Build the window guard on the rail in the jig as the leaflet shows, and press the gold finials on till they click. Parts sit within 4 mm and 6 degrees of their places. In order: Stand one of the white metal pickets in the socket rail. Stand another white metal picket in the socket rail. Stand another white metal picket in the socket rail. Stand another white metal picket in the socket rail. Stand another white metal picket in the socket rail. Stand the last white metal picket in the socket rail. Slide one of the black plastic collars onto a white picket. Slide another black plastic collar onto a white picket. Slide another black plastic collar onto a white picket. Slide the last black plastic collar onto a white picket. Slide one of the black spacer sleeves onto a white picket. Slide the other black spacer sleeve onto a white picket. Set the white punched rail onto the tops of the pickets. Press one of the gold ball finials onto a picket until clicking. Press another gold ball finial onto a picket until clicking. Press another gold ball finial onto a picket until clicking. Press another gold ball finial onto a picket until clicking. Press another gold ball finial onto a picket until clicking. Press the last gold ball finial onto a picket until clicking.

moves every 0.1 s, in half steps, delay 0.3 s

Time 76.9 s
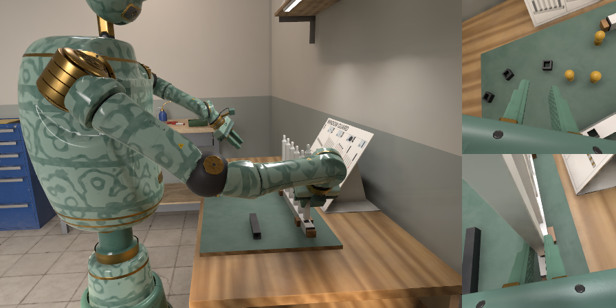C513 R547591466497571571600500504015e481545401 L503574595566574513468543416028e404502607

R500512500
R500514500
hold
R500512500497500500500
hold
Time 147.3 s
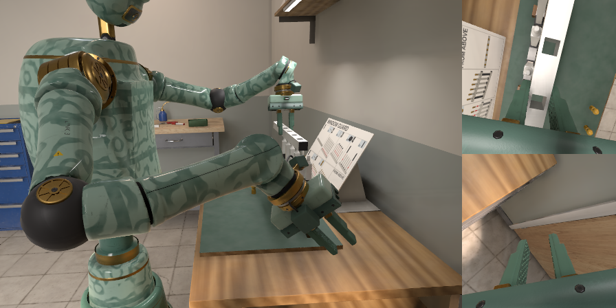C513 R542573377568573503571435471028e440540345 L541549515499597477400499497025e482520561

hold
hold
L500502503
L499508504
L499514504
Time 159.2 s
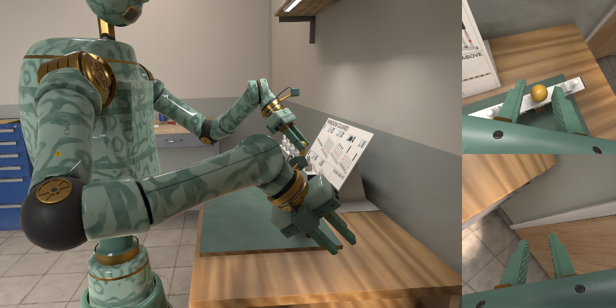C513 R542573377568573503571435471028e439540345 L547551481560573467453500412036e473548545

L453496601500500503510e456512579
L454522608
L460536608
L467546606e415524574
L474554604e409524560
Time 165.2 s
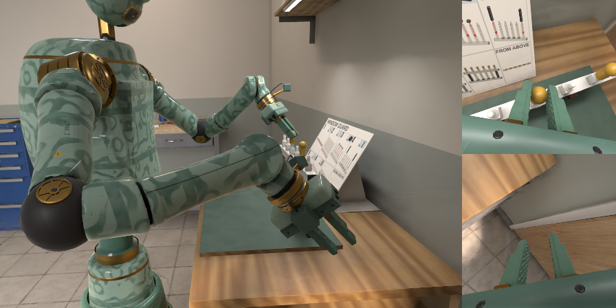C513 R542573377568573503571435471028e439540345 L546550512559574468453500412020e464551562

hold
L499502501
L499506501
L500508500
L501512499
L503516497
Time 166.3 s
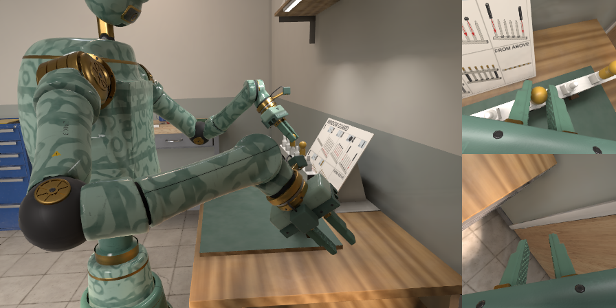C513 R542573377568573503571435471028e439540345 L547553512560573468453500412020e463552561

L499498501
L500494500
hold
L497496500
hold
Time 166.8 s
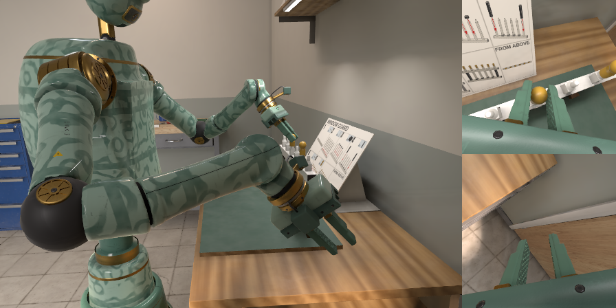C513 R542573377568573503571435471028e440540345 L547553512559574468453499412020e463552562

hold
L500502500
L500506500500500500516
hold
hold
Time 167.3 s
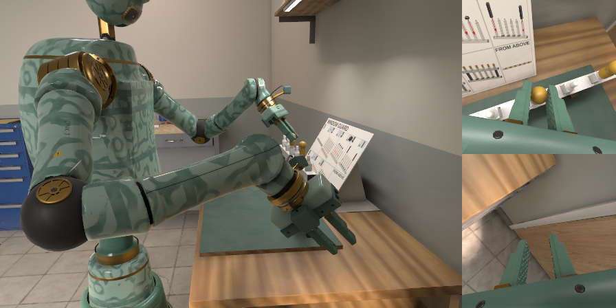C513 R542573377568573503571435471028e440540345 L547552512559574468453500412020e464551562

hold
L496494502
L490470505
L482446513e512480514
L471442534
L462458555
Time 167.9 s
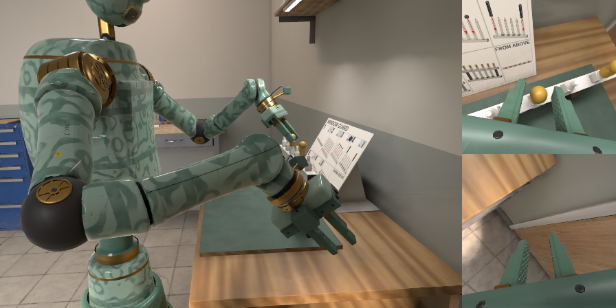C513 R542573377568573503571435471028e440540345 L546552512559574468453499412036e463551562

L456494579
L455532595500500500510e423518559
L457556599e407530547
L460568599e404530539
L461572598e406526530
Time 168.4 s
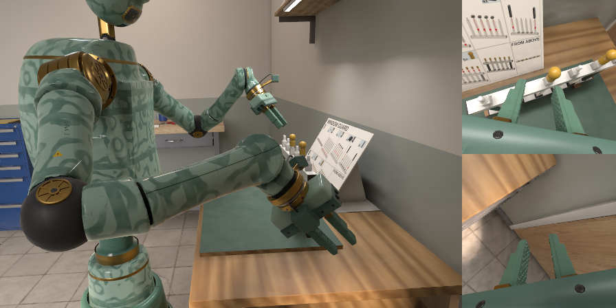C513 R542573377568573503571435471028e440540345 L537543526559574468453500412036e459547573

L462570596e410522520
L462570596e415518511
L461570595e425516504
L462572593e433516498
L462572593e445514495
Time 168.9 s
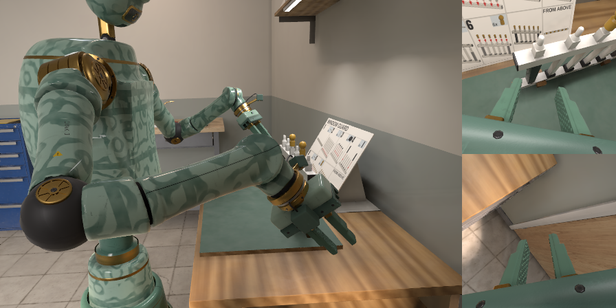C513 R542573377568573503571435471028e439540344 L527562553559574468453499412046e434555582

L465574590e457512490
L469574583e470512488
L479568557e485514484
L490556531
L498532511
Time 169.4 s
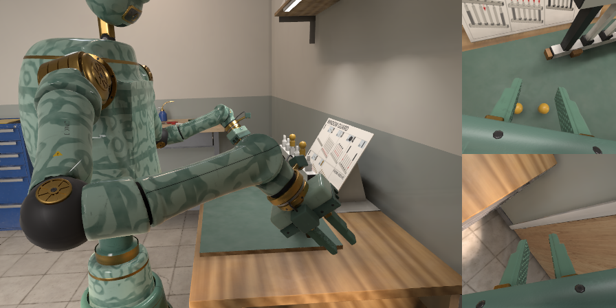C513 R542573377568573503571435471028e439540345 L517581579559574468453500412046e417559582

L500510503
hold
hold
hold
hold
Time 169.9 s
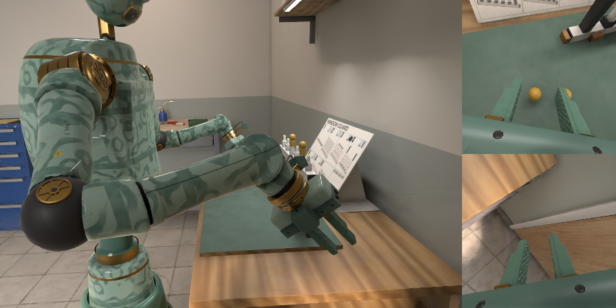C513 R542573377568573503571435471028e439540345 L515591585559574468453500412046e415561579

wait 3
L507520496
L514540491
L512548492
L507548496
L503540497
L500528500
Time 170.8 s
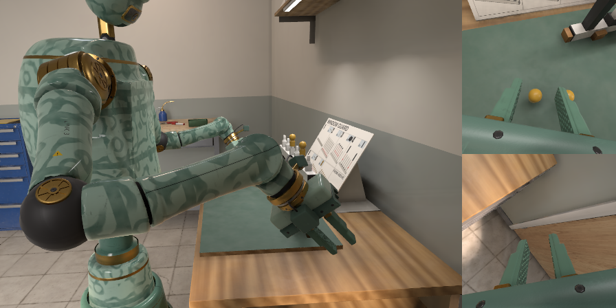C513 R542573377568573503571435471028e439540345 L516596584559574468453500412046e416563577

L500514500
L500504500500500500460
L500500500500500500460
L499500501500500500468
hold
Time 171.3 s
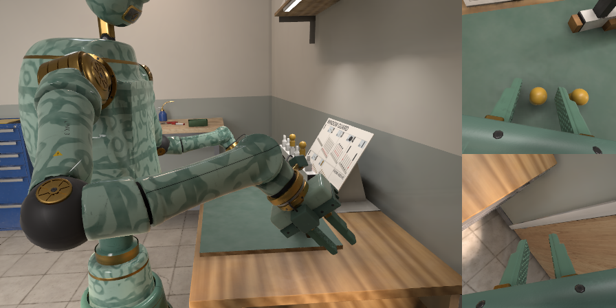C513 R542573377568573503571435471028e440540345 L517605583559574468453500412046e418565574

L500496500
L500472497e500498503
L503442494
L511416483
L520400470
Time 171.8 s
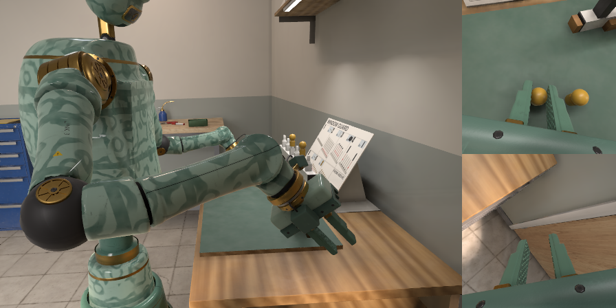C513 R542573377568573503571435471028e439540345 L517604583559574468453500412020e418565574

L528396461e527474530
L531398455e538472527
L534400449e546468527
L535402448e553464525
L538408445e560464518
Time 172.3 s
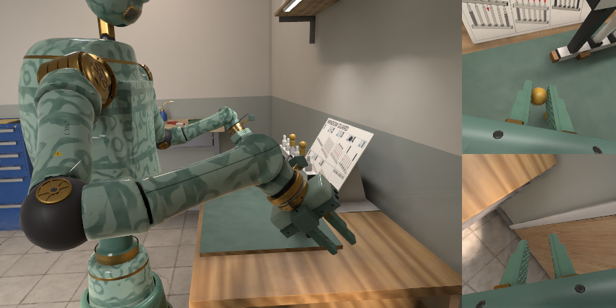C513 R542573377568573503571435471028e439540345 L522580576559574469453500412020e421560580

L542410441e570464510
L546418430e578466499
L548430428e582470486
L550446429e577478473
L547464435
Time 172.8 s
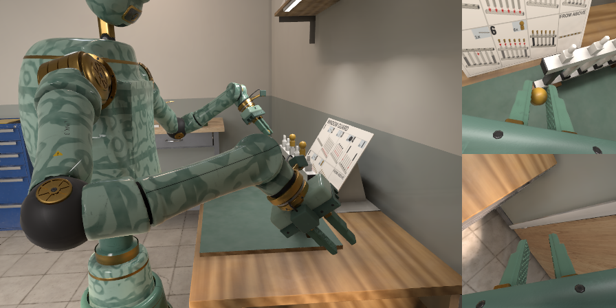C513 R542573377568573503571435471028e440540345 L533555561559574469453500412020e436550586

L535490453
L519512477
L507514490
hold
hold
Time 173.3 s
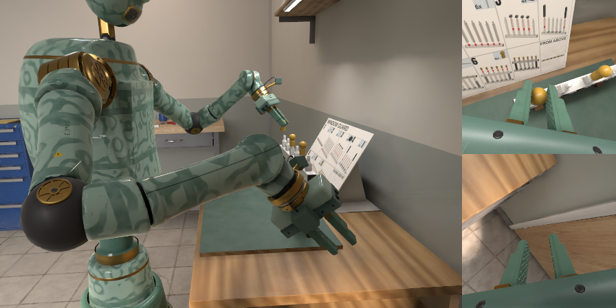C513 R542573377568573503571435471028e440540345 L545545544559574468453500412020e455545579

hold
L501504501501500501500
L501510501
L501514501
L500516500
L500516500
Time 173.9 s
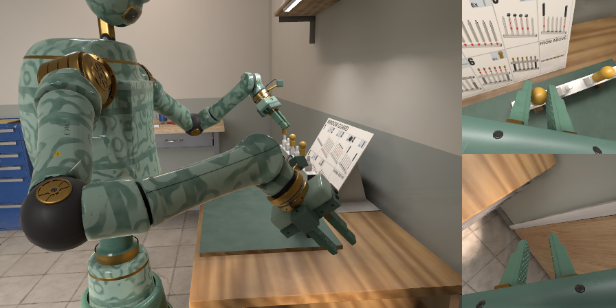C513 R542573377568573503571435471028e439540345 L546547544558575468453500412020e455546578

L499516501
hold
hold
hold
L499502499
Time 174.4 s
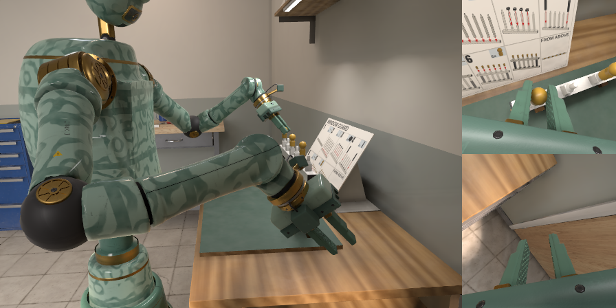C513 R542573377568573503571435471028e440540345 L546552544558575468453500412020e454548577

L500506500
L501508499
L501510499
L501516499501500501500
L503518500
L503520500
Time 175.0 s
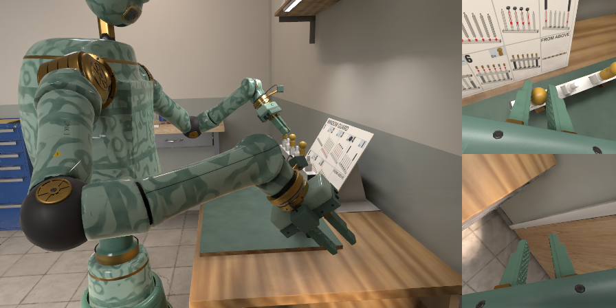C513 R542573377568573503571435471028e440540345 L546552544559574469453500412020e453548577

L501516499
L500510500
L499502501
L496496502
L497494500e503500497
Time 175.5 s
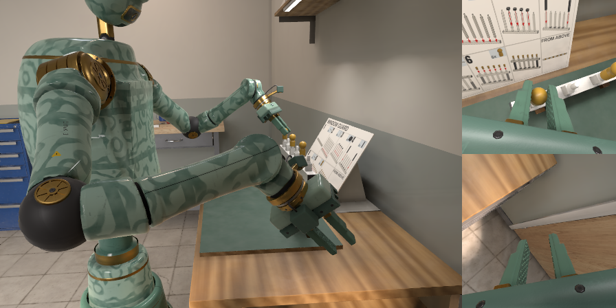C513 R542573377568573503571435471028e439540345 L546553544560574469453501412020e453549577

hold
hold
hold
L500502500
L500504500500500500516
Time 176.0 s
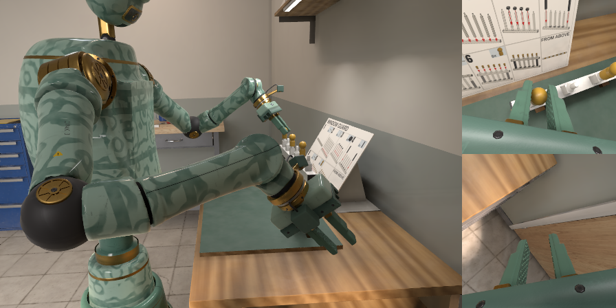C513 R542573377568573503571435471028e440540345 L546552544559575469453501412020e454548577

L497504500
hold
hold
L499494501
L493470504
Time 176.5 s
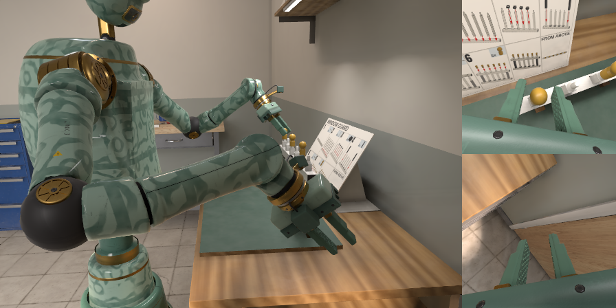C513 R542573377568573503571435471028e440540345 L546553544559575469453500412036e454549576

L481446509
L464448521
L449472534
L439520547e432514532
L435564552499500499510e409540519
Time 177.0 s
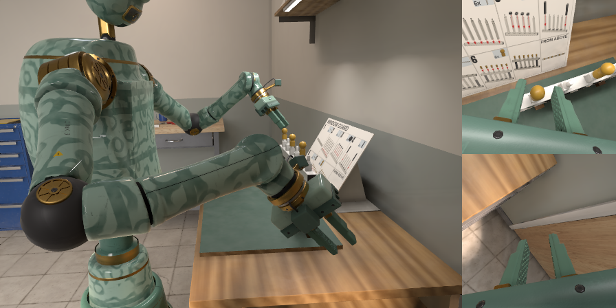C513 R542573377568573503571435471028e440540345 L541544546559575469453501412036e452544582

L435590552e398548506
L439598550e401548492
L439600550e406546481
L441602549e413542470
L442606547e419540463
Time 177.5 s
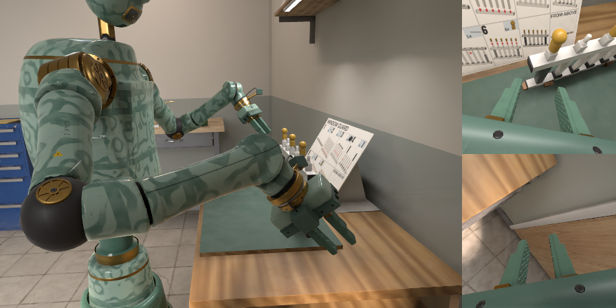C513 R542573377568573503571435471028e439540345 L526557558559574469453500412046e434550586

L448602544e434534460
L464586530499500501500e459526465
L484564515
L495538506
hold
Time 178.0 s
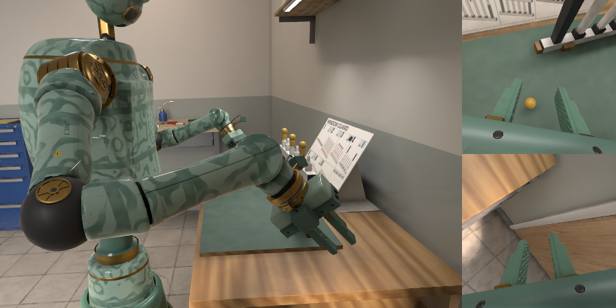C513 R542573377568573503571435471028e439540345 L512584571559574468453500412046e411562578

hold
hold
L506520497
L511540494
L511548494
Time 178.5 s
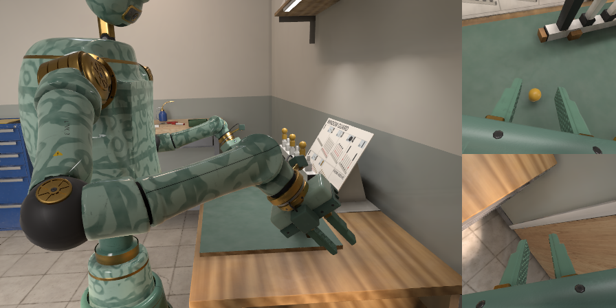C513 R542573377568573503571435471028e439540345 L511591572559574468453499412046e409564574

L507548496
L503540497e505514477
L500528500e502512483
L500514500
L499504501501500501460
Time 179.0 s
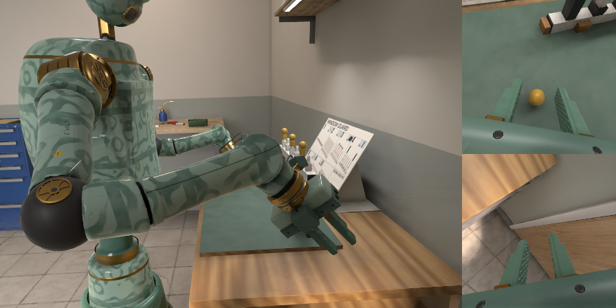C513 R542573377568573503571435471028e439540345 L513602571559574468453499412046e411567570

L499500501501500501460
L500498500500500500465
hold
L499494499
L497468497
